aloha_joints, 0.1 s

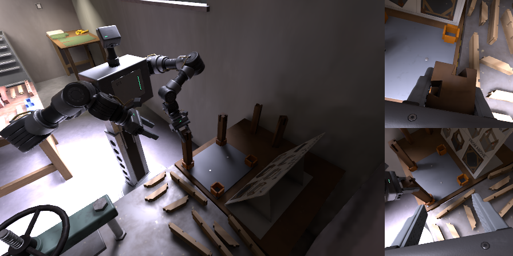R joints 109 56 -75 108 -72 18 -80, 556 -250 1315, 39 55 -73, 82 -58 0, 70. L joints 105 1 -116 117 -67 -39 10, 531 5 1064, 64 -18 -74, -28 -96 0, 44. Torso joints 839. Base. Camera 1031 -646 1801, -45 64 -63, 83 55 -4
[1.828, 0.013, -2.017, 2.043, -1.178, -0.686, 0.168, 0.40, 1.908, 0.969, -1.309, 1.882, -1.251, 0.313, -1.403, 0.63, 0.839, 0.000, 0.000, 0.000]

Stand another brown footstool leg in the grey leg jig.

[1.817, 0.012, -2.023, 2.040, -1.175, -0.697, 0.165, 0.31, 1.908, 0.969, -1.308, 1.883, -1.251, 0.313, -1.402, 0.63, 0.839, 0.000, 0.000, 0.000]
